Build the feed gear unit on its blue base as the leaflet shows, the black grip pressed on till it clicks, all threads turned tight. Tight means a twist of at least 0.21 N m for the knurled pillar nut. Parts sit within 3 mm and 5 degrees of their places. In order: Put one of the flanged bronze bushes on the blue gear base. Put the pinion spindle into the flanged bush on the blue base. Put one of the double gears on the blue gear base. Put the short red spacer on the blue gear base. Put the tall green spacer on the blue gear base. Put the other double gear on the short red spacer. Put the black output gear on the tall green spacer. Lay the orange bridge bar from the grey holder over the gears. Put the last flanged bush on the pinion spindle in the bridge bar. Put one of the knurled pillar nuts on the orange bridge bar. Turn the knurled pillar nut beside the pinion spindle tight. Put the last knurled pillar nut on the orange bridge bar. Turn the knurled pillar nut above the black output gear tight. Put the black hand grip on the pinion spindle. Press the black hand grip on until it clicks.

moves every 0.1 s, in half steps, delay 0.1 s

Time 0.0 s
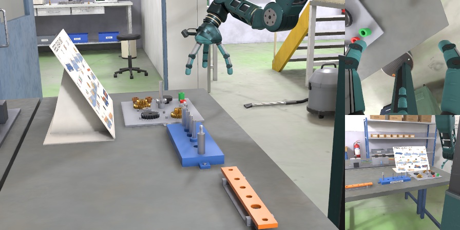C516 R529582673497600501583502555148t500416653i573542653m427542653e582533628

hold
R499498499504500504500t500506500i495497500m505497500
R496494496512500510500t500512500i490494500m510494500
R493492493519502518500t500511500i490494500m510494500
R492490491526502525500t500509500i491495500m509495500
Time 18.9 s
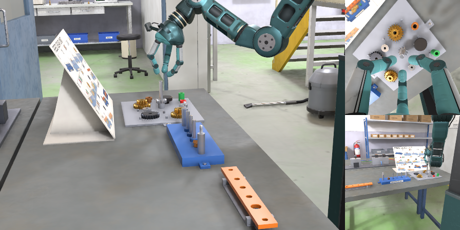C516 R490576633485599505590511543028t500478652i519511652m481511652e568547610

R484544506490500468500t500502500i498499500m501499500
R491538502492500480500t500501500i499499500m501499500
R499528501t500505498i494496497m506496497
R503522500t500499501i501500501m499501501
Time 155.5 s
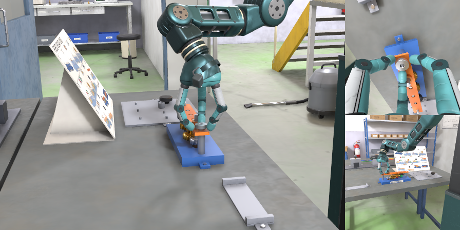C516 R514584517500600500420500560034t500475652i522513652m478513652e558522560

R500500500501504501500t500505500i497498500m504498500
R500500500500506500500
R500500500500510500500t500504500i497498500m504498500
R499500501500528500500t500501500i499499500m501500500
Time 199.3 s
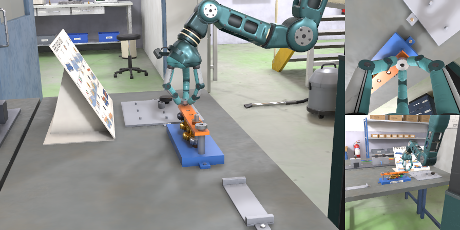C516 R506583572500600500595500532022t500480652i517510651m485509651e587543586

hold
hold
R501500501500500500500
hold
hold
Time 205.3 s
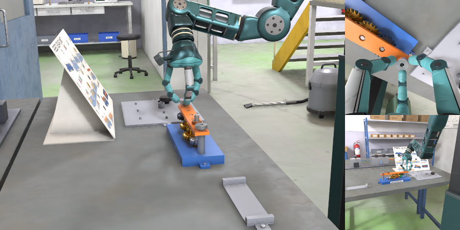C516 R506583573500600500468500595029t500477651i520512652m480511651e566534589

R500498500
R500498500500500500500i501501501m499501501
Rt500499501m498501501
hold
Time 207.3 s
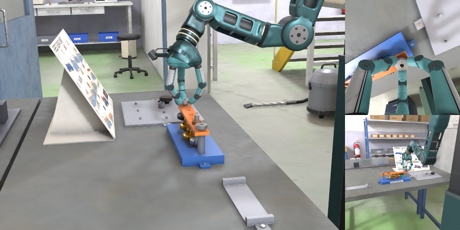C516 R506583572500600500589500545022t500480652i516509651m484510651e585542587

R500498500499554501500
R499498501500524500500
hold
hold
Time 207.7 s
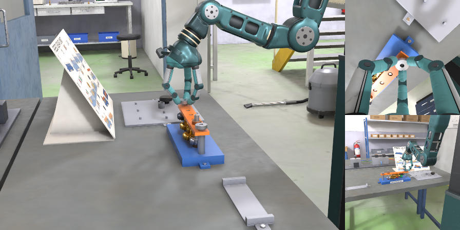C516 R506583572500600500596500529022t500480652i516509651m483510651e586543586

Rt500509496i490494495m510494495
R501498501500494500500t500503499i497498499m503498499
R501498501500476500500t500499500i501500500m499500500
R500500503500456500500t500499500m499501500
R500500503500432500500t500499500i501501500m498501500
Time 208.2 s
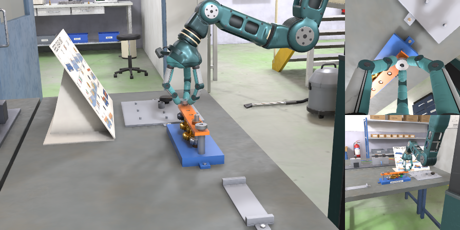C516 R506583572500600500591500541025t500478652i517510652m482510652e586542586

R500500500501410499500t500498500i502501500m498501500
R501502499501400499500
R500500500499400499500t500499499
R499500501499400499500i502501500
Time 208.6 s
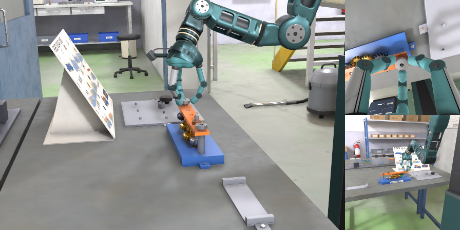C516 R507583573500600501546499589029t500476652i519511652m480511652e577540589

R497500500500400500500i502501500m499501500
R499500499500412500500t500499500i502501500
R500498500499430499500t500499501
R500498500499460499500i501501501m499501501
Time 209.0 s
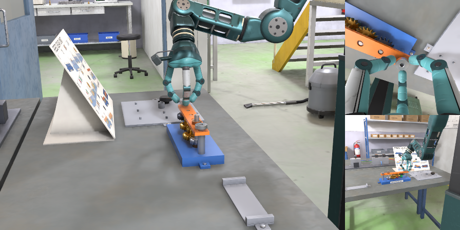C516 R506583573500600500478499598032t500475652i521512652m479512652e567535589

hold
hold
hold
R500500500500502500500t500503500i497498500m503498500
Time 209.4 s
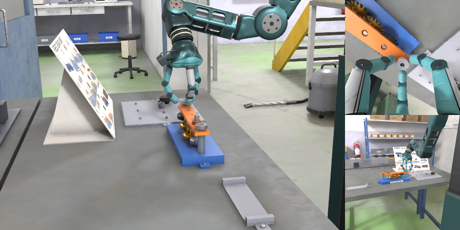C516 R506583573500600500467500595034t500475653i522513653m478513653e566534589

R500500500500504500500t500505500i495497500m505497500
R500502500500506500500t500505500
R500500500500510500500t500503499i496498498m504497498
R500500500500528500500t500506497i492495496m508495496
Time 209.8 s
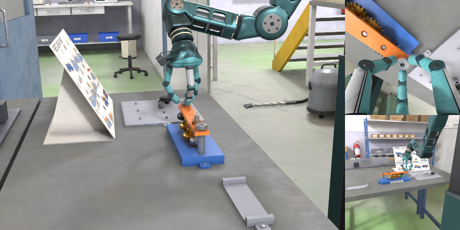C516 R506583572500600500471500596025t500479653i518511653m482510653e566534589

R500500500501552501500t500507497i490494495m508495496
R501500501501574501500t500508497i490494495m509495496
R501500501500588500500t500508496i489494494m509495495
R500500500500594500500
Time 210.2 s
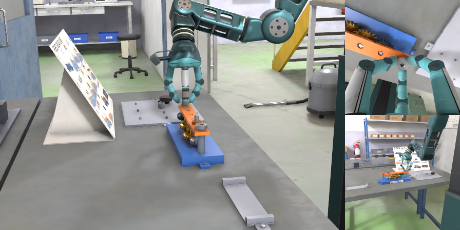C516 R506583573500600500514500599022t500479652i517510652m484509652e575538589

R500500500501596501500t500509496m509494495
R501498501500596503500t500510496i488493494m511493494
R500498503499594501500t500512495i486492493m513492493
R499498501500582500500
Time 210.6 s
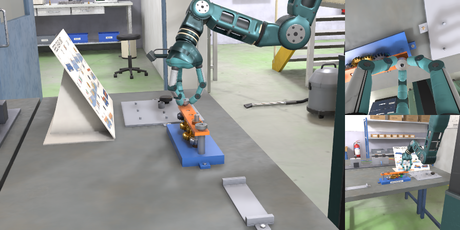C516 R506584572500600500582500557022t500480652i517510652m484509651e584542587

R499498501501566501500i486491493m513492493
R499498501501538501500i486491492
Rt500508497i490494495m508495496
R500498503500502500500t500509496i489493494m510494495
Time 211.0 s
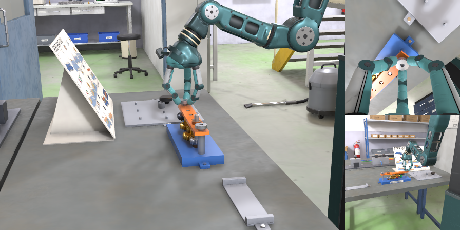C516 R506583572500600500596500529022t500480652i517510652m484509651e586543586

Rt500511495i487492493m512493494
Rt500512494i486491492m513492492
Rt500509496i489493494m510494495
R500498503500496500500t500503499i496498499m503498499
R500498503500492500500t500499500i501500500m499500500
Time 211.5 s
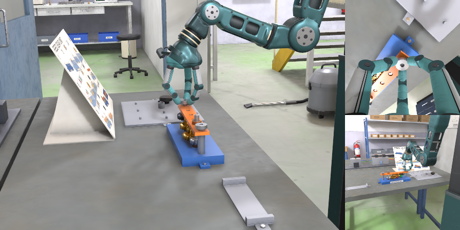C516 R506583572500600500596500529022t500480652i517510652m484509651e587543586

R500498503500476500500t500498500i501501500m499501500
R500500503501456499500t500498500i502501500m499501500
R501502501501432499500t500498500i502501500m499501500
R500502500500410497500t500498500
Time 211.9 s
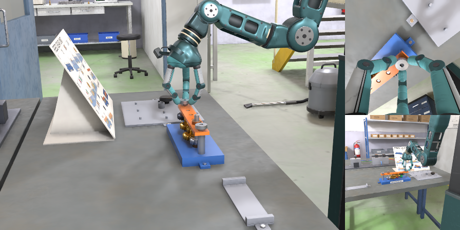C516 R506583573500600501586500551027t500477652i519511652m481511652e585542587

R500500500499400499500
R499498501499398499500
R499500501500400500500i502501500m498501500
R499500499500402500500m497501500
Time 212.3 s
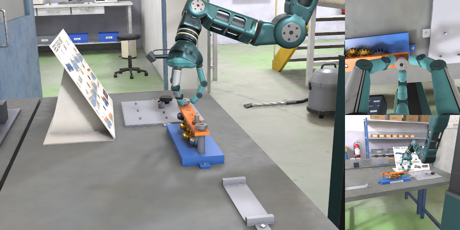C516 R506583573500600501528499596030t500475652i520512652m481511652e575538589

R499500499500412500500
R499498499499430499500
R500498500499460499500t500499500
R500500500
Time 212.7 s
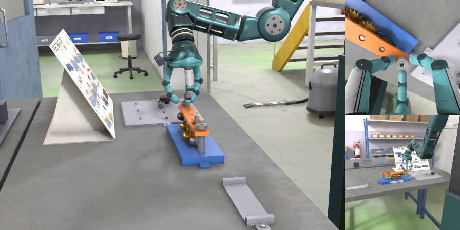C516 R506583573500600500470500595033t500475652i522512652m479512652e566534589

hold
hold
R500500500500502500500t500502500i498499500m502499500
R500500500500504500500t500504500i496498500m504498500
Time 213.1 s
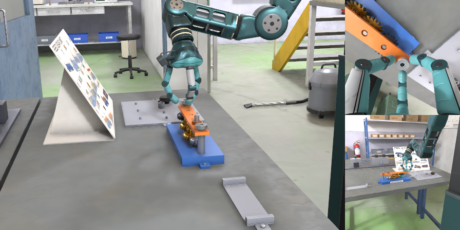C516 R506583573500600500468500595033t500475652i522512652m479512652e566534589

R500500500500506500500t500504500
R500500500500510500500t500504500i496498500m504498500
R500500500500528500500t500503499i496498498m504498498
R500500500500550500500t500506497i491495496m508495496
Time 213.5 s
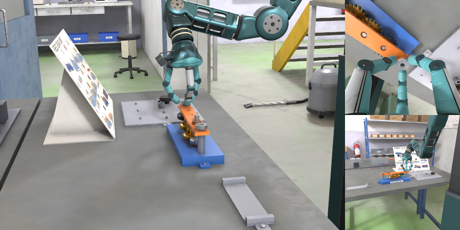C516 R506583572500600500475500597025t500479652i518511653m482510652e568535589

R501500501500574500500t500507497i491495495m509495495
R501500501501590501500t500507497i490494495m510494495
R501498501501594501500t500508497i490494495m511494495
R501498501500594500500t500509496i488493494m512493494
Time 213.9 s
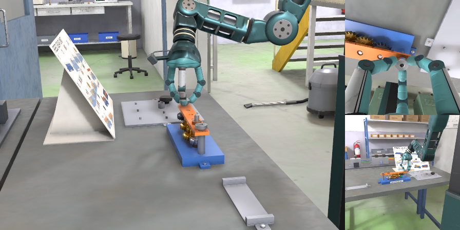C516 R506584573500600500532499595023t500479652i517510652m483510651e578540589

R500500500500596500500t500511495i487492493m513492493
R500498500501594501500i486492493m514492493
R500498500500582503500
R500498500500566503500m514491492
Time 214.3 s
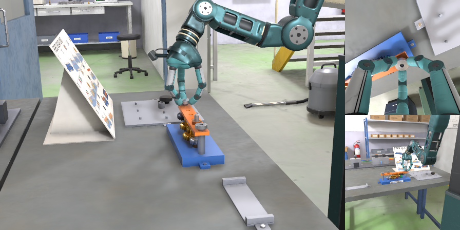C516 R506584572500600500586499551022t500480651i516509651m483510652e586542586

R500498500500538500500t500509496i489494494m512493493
R499498501500514500500t500507497i492495496m510494495
Rm509494495
Ri490494495m511493495
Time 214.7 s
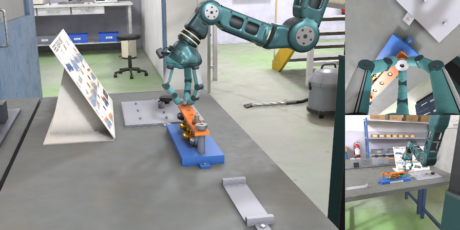C516 R506584572500600500596500529022t500480651i516509652m483510652e587543586

Rt500506498i492495496m509494496
R499498501500498500500t500502499i497498499m503498499
R500498500500492500500t500499500i501500500m499500500
R500500500500476500500t500499500i501501500
R501500501500458500500t500498500i502501500m499501500
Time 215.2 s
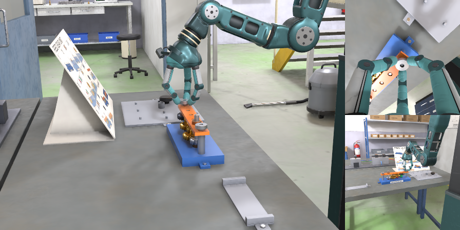C516 R506583572500600500594500534025t500478652i518510652m482511652e586542586

R501500501501432499500t500498500m499501500
R500500500501410499500
R500500500499402499500
R499500501499400499500i502501500m499501500
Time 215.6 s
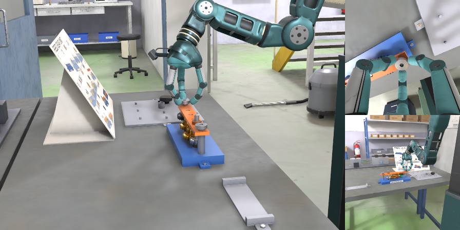C516 R506583573500600500554499584029t500476652i519511652m480511652e580541588

R499500501500400500500t500499500i502501500m498501500
R500500500500400500500i502501500
R500500500500412500500
R499500499499430499500i501501500
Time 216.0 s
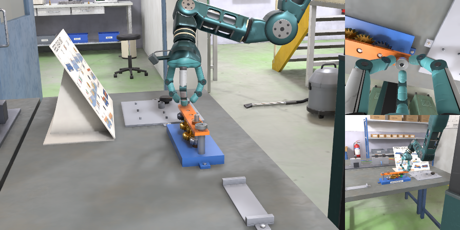C516 R506583573500600501492499600032t500476652i521512652m479512652e569536589

R499500499499460499500
Rt500499500
hold
hold
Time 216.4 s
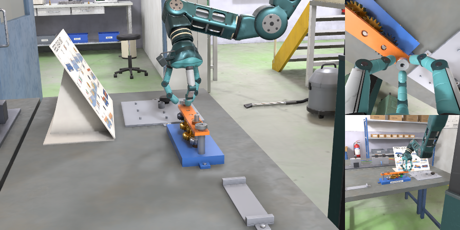C516 R506583573500600500467500595033t500475652i522512652m479512652e566534589

Rt500504500i496498500m504498500
R500500500500504500500
R500500500500506500500i496498500m504498500
R500500500500510500500t500499500i499500500m501500500
